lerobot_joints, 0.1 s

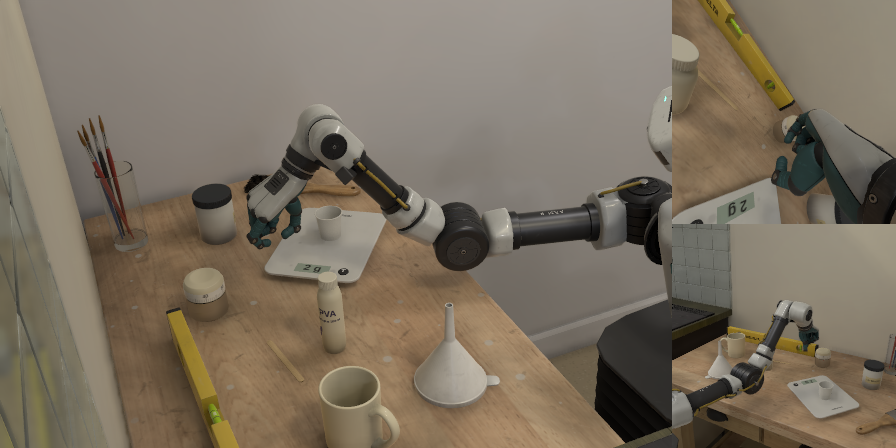R joints 99 18 59 13 -104 -27, 703 -403 126, 4 -18 -98, 97 23 0, 12, tips 17 28 106, 18 66 108, 6 44 74, -10 40 66, -22 39 59. Torso joints 134. Camera 1012 818 920, -28 -81 -52, -92 37 -8
{"j1.pos": 98.6, "j2.pos": 18.3, "j3.pos": 58.9, "j4.pos": 13.1, "j5.pos": -103.9, "j6.pos": -26.6, "grip.pos": 12, "thumb_x.pos": 17.0, "thumb_y.pos": 28.1, "thumb_z.pos": 105.9, "index_x.pos": 17.5, "index_y.pos": 66.1, "index_z.pos": 107.7, "middle_x.pos": 6.2, "middle_y.pos": 43.7, "middle_z.pos": 73.9, "ring_x.pos": -10.0, "ring_y.pos": 40.1, "ring_z.pos": 65.9, "little_x.pos": -21.6, "little_y.pos": 38.9, "little_z.pos": 59.5, "t1.pos": 134.3}

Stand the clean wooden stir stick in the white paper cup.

{"j1.pos": 98.3, "j2.pos": 18.3, "j3.pos": 58.5, "j4.pos": 13.1, "j5.pos": -103.6, "j6.pos": -26.7, "grip.pos": 12, "thumb_x.pos": 17.0, "thumb_y.pos": 28.0, "thumb_z.pos": 105.9, "index_x.pos": 17.5, "index_y.pos": 66.0, "index_z.pos": 107.6, "middle_x.pos": 6.1, "middle_y.pos": 44.3, "middle_z.pos": 73.8, "ring_x.pos": -10.0, "ring_y.pos": 40.2, "ring_z.pos": 66.6, "little_x.pos": -21.4, "little_y.pos": 38.9, "little_z.pos": 59.5, "t1.pos": 134.5}
